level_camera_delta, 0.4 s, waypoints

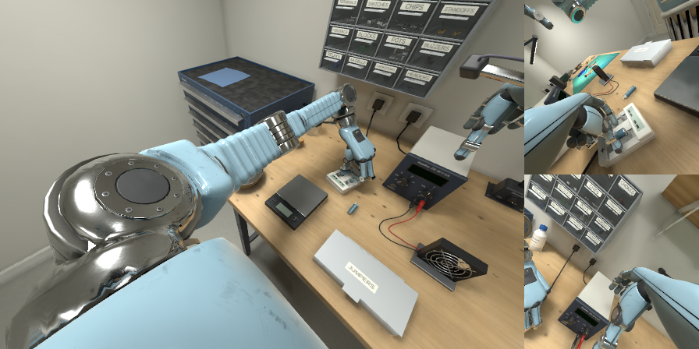R 414 210 286, 0 100 0, 73 0 68, 108, tips 16 23 126, 25 155 127, 7 155 127, -11 156 122, -28 156 103. L 301 449 409, -6 99 11, -53 -13 84, 36, tips 17 -63 127, 26 -116 127, 7 -116 126, -9 -63 67, -21 -61 59. Camera 484, 0 75 66, 100 0 0

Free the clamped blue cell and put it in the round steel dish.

R500500500 L500503499500500500488t499493501i500509500m500501501r500499504l501500504
